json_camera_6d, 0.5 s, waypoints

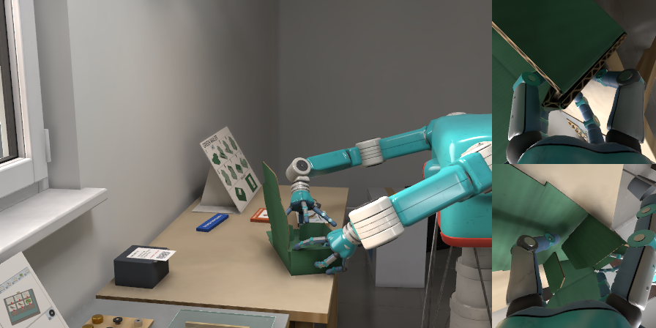R 185 207 1935, 5 86 -50, 2 -50 -86, 91, tips 0 -37 123, 97 0 107, 0 68 123, -98 0 106. L 199 275 1683, -64 65 42, 76 63 18, 101, tips 0 39 119, 36 0 122, 0 -76 121, -1 0 120. Base. Camera 1410, -1 -98 -21
{"right": {"position": [0.185, 0.207, 1.935], "rotation": [0.999, -0.028, 0.044, 0.024, -0.501, -0.865], "gripper": 0.091, "thumb": [0.000, -0.037, 0.123], "index": [0.097, 0.000, 0.107], "middle": [0.000, 0.068, 0.123], "ring": [-0.098, 0.000, 0.106]}, "left": {"position": [0.199, 0.275, 1.683], "rotation": [0.150, -0.431, 0.890, 0.757, 0.629, 0.177], "gripper": 0.101, "thumb": [0.000, 0.039, 0.119], "index": [0.036, 0.000, 0.122], "middle": [0.000, -0.076, 0.121], "ring": [-0.001, 0.000, 0.120]}, "base": [0.000, 0.000, 0.000]}

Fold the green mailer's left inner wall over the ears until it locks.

{"right": {"position": [0.185, 0.207, 1.935], "rotation": [0.999, -0.026, 0.040, 0.021, -0.501, -0.865], "gripper": 0.091, "thumb": [0.000, -0.036, 0.123], "index": [0.098, 0.000, 0.107], "middle": [0.000, 0.068, 0.123], "ring": [-0.100, 0.000, 0.105]}, "left": {"position": [0.199, 0.275, 1.682], "rotation": [0.153, -0.419, 0.895, 0.753, 0.636, 0.169], "gripper": 0.078, "thumb": [0.000, 0.035, 0.122], "index": [0.032, 0.001, 0.122], "middle": [0.000, -0.058, 0.125], "ring": [0.001, 0.000, 0.119]}, "base": [0.000, 0.000, 0.001]}
